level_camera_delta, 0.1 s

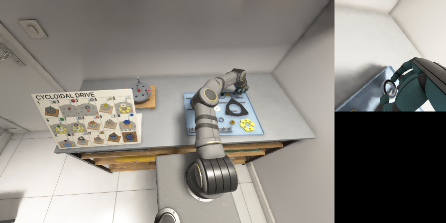R 469 662 576, 0 100 0, 98 0 21, 17, tips 14 19 91, 14 60 92, 6 37 56. Base. Head -6 57. Camera 689, 0 83 55, 100 0 0

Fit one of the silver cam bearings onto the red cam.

R504500496501484500497t500502500i500498499m500501499 B500500500
